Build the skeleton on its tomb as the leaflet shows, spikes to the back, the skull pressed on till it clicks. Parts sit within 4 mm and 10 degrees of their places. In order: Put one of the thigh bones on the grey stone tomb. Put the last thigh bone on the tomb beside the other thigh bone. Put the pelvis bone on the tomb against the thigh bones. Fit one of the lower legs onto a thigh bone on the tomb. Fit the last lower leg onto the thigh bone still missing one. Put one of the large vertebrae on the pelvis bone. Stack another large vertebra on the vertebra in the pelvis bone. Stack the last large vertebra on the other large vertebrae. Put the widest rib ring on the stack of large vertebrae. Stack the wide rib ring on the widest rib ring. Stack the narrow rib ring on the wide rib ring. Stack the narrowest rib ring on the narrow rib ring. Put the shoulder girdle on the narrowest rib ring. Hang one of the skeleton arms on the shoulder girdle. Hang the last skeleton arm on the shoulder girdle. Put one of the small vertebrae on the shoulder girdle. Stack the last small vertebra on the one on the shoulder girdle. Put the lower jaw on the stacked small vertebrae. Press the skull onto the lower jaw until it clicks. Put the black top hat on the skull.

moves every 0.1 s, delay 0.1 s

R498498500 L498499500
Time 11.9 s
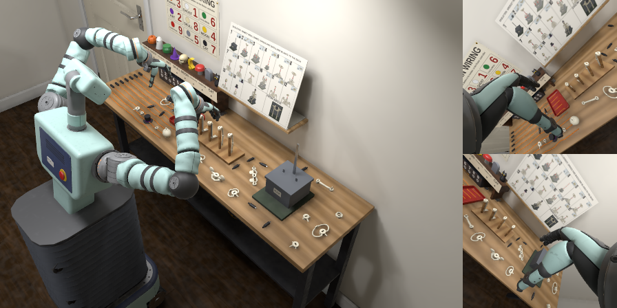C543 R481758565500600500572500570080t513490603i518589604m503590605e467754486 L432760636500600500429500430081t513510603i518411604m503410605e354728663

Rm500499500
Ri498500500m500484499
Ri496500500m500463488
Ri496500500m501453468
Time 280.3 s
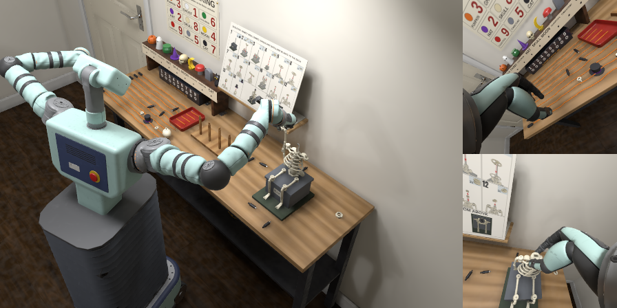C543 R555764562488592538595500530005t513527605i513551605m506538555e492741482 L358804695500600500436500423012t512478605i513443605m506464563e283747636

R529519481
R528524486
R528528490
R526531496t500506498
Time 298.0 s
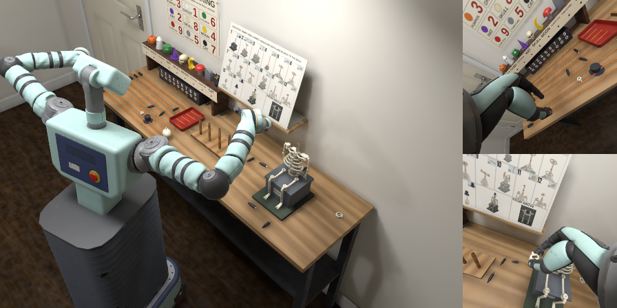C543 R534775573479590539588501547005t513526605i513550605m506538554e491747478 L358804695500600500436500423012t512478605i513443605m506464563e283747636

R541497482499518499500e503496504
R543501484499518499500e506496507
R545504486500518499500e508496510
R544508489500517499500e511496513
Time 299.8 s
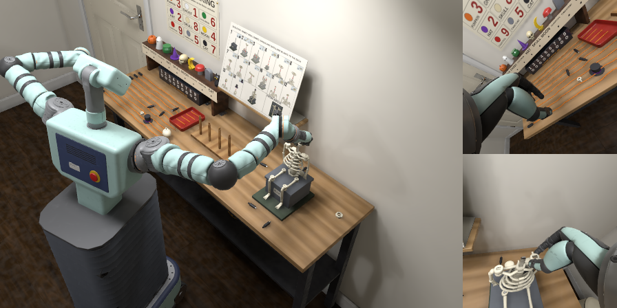C543 R568780563499590543600500503005t512526605i513551606m506537557e497744486 L358804695500600500436500423012t512478605i513443605m506464563e283747636

R498500512500501501500
R498502508
R499503503
R499504499
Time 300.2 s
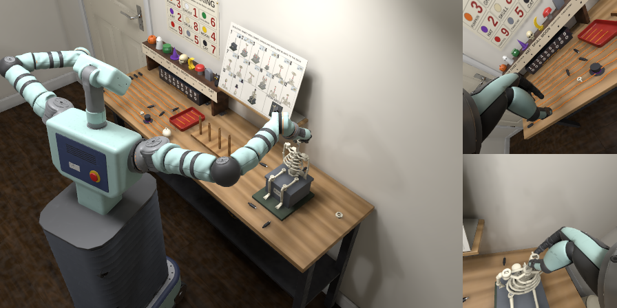C543 R568781568498590543600502501005t512526605i513551606m506537557e500744490 L358804695500600500436500423012t512478605i513443605m506464563e283747636

R499503499
R499503499
R499503499
R499502499
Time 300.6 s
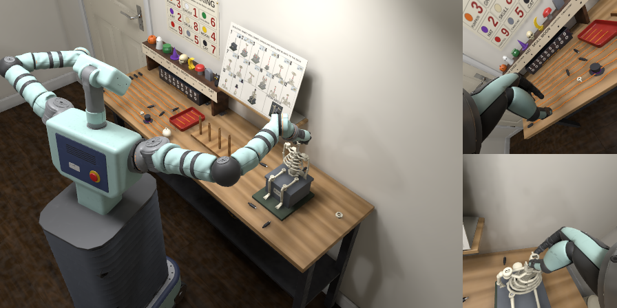C543 R568783568498590543600502501005t512526605i513551606m506537557e500744490 L358804695500600500436500423012t512478605i513443605m506464563e283747636

Rt501506499
hold
hold
hold
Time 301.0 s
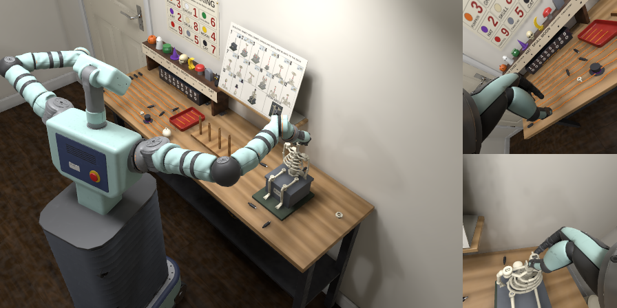C543 R568784568498590543600502501005t513526605i513551606m506537557e500744490 L358804695500600500436500423012t512478605i513443605m506464563e283747636

R500499500
hold
R500498499
hold
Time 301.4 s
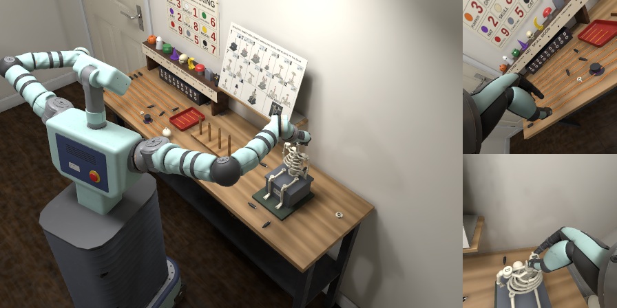C543 R568784568498590543600502501005t513526605i513551606m506537557e500744490 L358804695500600500436500423012t512478605i513443605m506464563e283747636

hold
R500509499
R500519499
R499519499
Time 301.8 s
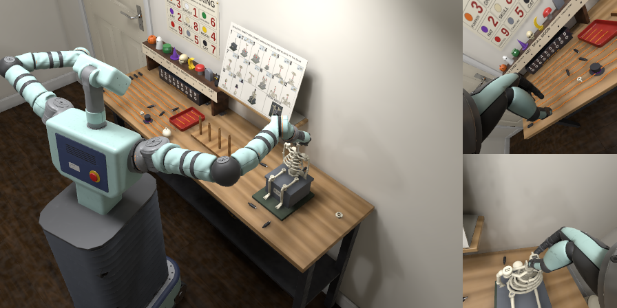C543 R568787568498590543600502501005t513526605i514551606m506537557e500744490 L358804695500600500436500423012t512478605i513443605m506464563e283747636

R499514500
R500506500
R500500499
hold
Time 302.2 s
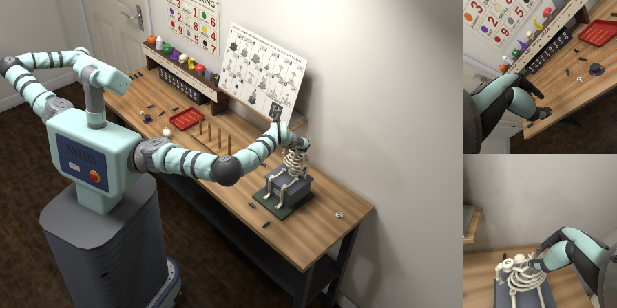C543 R568792569498590543600502501005t513526605i514551606m506537557e500744490 L358804695500600500436500423012t512478605i513443605m506464563e283747636

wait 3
Rt500503499i500498499
Rt499500500i500499500
Rt500499500i500501500
Rt500499500i500502500
R499499499t500498500i500503500
Rt501497500i500503500
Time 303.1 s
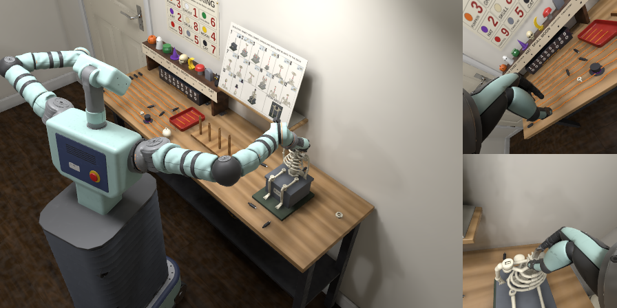C543 R568792569498590543600502501008t513524605i513553606m506537557e500744490 L358804695500600500436500423012t512478605i513443605m506464563e283747636

Rt500496500i499505500m500500502
Rt500498499
hold
Rm499500502
hold
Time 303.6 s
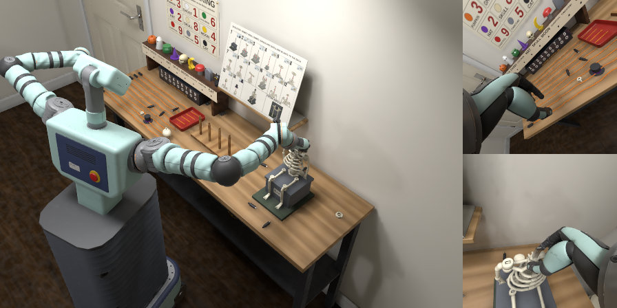C543 R568792568498590543600502501013t513521604i513558606m505537559e500744490 L358804695500600500436500423012t512478605i513443605m506464563e283747636

Rm500500502
R499493500m500500502
R500484500500497500500
R500474499500492500500m500500502
R499467499499488500500
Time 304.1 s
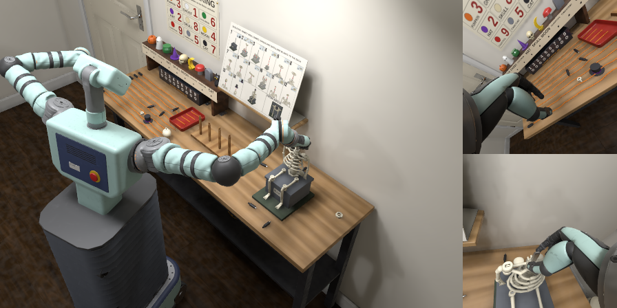C543 R569788569496590543600502505013t513521604i513558606m505536561e500744490 L358804695500600500436500423012t512478605i513443605m506464563e283747636

R497469500499486500500t500499500i500501500
R494476503499487500500
R488485506499488499500
R481494509499487499500
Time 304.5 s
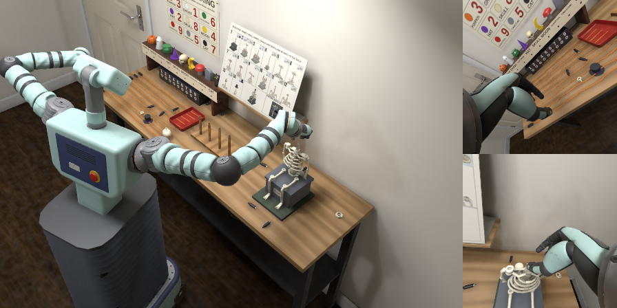C543 R566777570488591540597502524014t513520604i513559606m505536562e500744490 L358804695500600500436500423012t512478605i513443605m506464563e283747636

R476502511499485500500
R474507512499483500500e501505499
R475510512499482499500
R475511512499482499500
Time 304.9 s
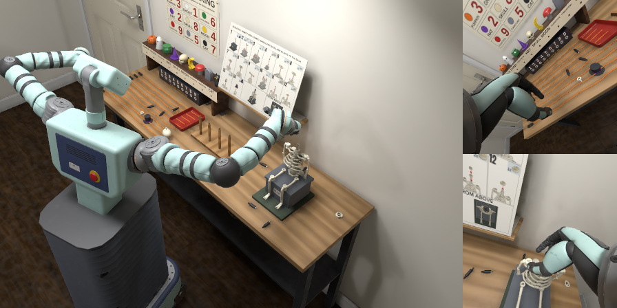C543 R556779575481592534588501547015t513520604i513559606m505536562e500745489 L358804695500600500436500423012t512478605i513443605m506464563e283747636

R475512512499482500500
R476512512499482500500
R476512512499482499500
R476513512499482499500
